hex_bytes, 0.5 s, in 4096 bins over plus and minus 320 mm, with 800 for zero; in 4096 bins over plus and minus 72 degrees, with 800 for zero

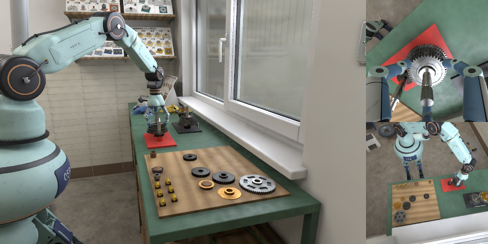R -144 315 1195, 0 100 1, 77 -1 64, 72, tips 0 -44 146, 38 22 146, -38 22 146. Base. Camera 403, 0 26 97, 100 2 0

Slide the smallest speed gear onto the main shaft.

7F87FE72F80080080060E80078A80F87584981778C84A814800800800
